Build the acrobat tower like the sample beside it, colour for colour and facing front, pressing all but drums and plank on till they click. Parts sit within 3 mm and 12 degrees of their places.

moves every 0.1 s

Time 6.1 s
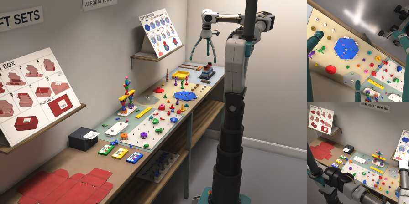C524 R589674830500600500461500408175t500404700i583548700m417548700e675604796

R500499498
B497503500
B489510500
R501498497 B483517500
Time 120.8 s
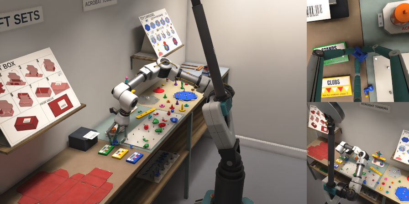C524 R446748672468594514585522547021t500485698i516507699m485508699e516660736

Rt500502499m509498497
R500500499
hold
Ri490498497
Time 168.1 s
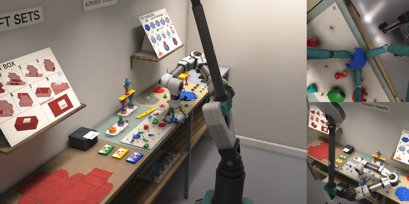C524 R533756741500598519507519402034t500477668i521512668m479512667e573670805

Rt500503498i496498498m504498498
Rm504498498
Rt500504498i494497498m505497498
hold
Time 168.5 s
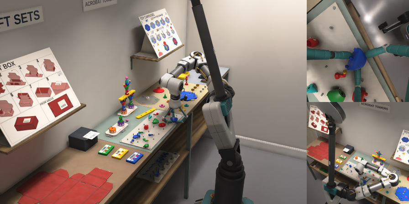C524 R533756741500598519507519402030t500480666i520511667m481510666e573670805

hold
hold
R500495499
R499490498
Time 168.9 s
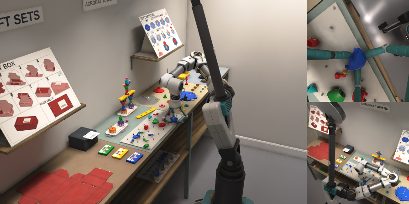C524 R533756742500598520507519402030t500480666i520511667m481510666e573670805

R495485498501498502500m505499499
R490481496502496503500
R481479494505493506500
R471478492507490508500e483480486
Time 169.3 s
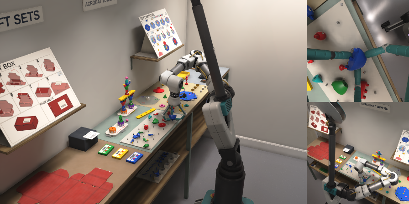C524 R530751741495597522511522403030t500480666i520511667m481511667e572667804

R462479490510487511500
R456480489512485512500
R452481488514484513500
R450483487515484514500
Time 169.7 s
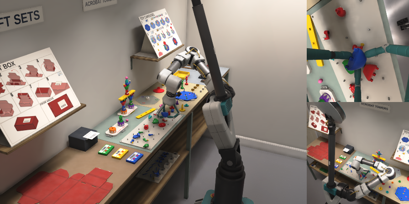C524 R515745739480593532522536409030t500480666i520511667m481511667e563660797

R449484487516484514500
R449485487516484513500e469482470
R449487487517484512500e469482467
R449488488518485512500
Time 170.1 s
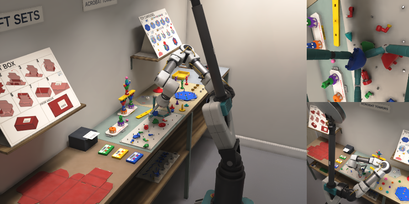C524 R498740736462583542530554421030t500480666i520511667m481511667e552654787

R449488488519485512500
R449488488519486512500
R449489488520486511500
R448489488520487511500e472492463
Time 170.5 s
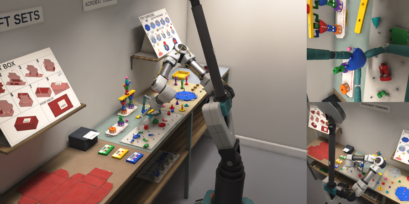C524 R481736734447568550533572439030t500480666i520511667m481511667e542650776

R447490489521488510500e472493460
R447490490521489510500e474493459
R445492491522489510500
R445492493522490509500t500501500i494498497m505498498
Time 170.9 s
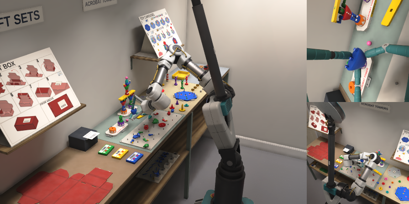C524 R464732731434550557532586461030t500480666i520511667m481511667e534647763

R447493494521491509500
R451495497519493508500
R459497500515495506500
R468499503510496504500i495499498
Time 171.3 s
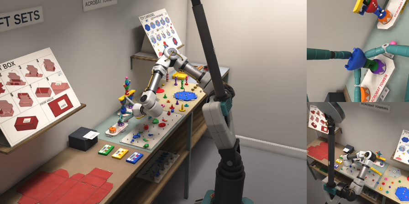C524 R448730731427533560527594480030t500480667i519511667m481510667e527649753

R480499502
R490499502503499501500i495498498
hold
R499499499
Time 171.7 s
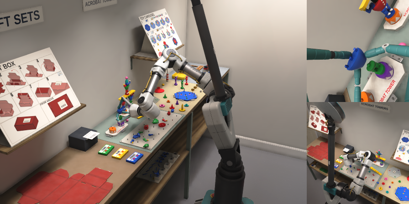C524 R445730732426530560526595484030t500480667i519511667m481510667e526650752

hold
hold
R502503498500500501500e497502497
R503507497500500502500
R503510497
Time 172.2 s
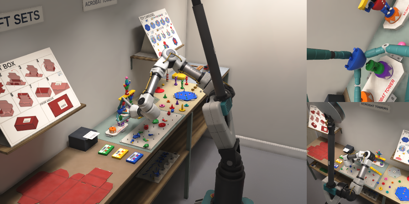C524 R445731732426530560525595484030t500480667i520511667m481510667e525650751

R503510498500501501500
R502507499
R501503499
hold
